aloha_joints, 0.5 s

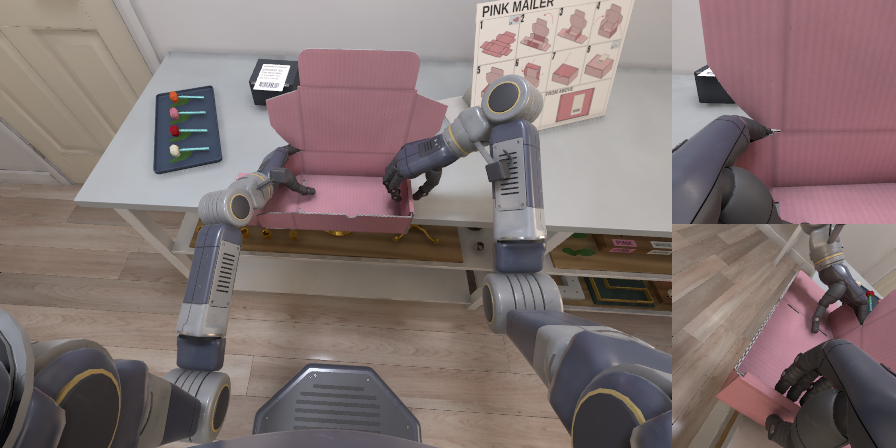R joints 15 43 -18 80 54 -111 -67, 494 -124 63, 0 -1 -100, -2 100 -1, 22, tips 16 32 123, 20 69 125, 4 69 124, -13 69 121, -27 72 109. L joints 8 9 -9 97 29 -44 17, 571 95 29, 36 -61 -70, -93 -24 -27, 71, tips 15 -4 124, 21 -90 126, 4 -89 125, -12 -90 122, -27 -92 108. Torso joints 476. Base. Camera 102 4 563, 53 3 -85, 5 -100 0
[0.132, 0.153, -0.163, 1.687, 0.502, -0.760, 0.295, 0.74, 0.015, -0.004, 0.124, 0.021, -0.090, 0.126, 0.004, -0.089, 0.125, -0.012, -0.090, 0.122, -0.027, -0.092, 0.108, 0.266, 0.747, -0.317, 1.395, 0.941, -1.944, -1.173, 0.22, 0.016, 0.032, 0.123, 0.020, 0.069, 0.125, 0.004, 0.069, 0.124, -0.013, 0.069, 0.121, -0.027, 0.072, 0.109, 0.476, 0.000, 0.000, 0.000]

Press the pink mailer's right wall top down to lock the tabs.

[0.130, 0.149, -0.166, 1.684, 0.501, -0.754, 0.288, 0.76, 0.012, -0.001, 0.124, 0.021, -0.088, 0.126, 0.004, -0.090, 0.125, -0.012, -0.090, 0.122, -0.027, -0.092, 0.109, 0.433, 0.924, -0.539, 1.299, 1.171, -1.892, -1.124, 0.48, 0.015, 0.017, 0.125, 0.020, 0.078, 0.125, 0.004, 0.077, 0.125, -0.013, 0.078, 0.122, -0.027, 0.080, 0.109, 0.476, 0.000, 0.000, 0.000]
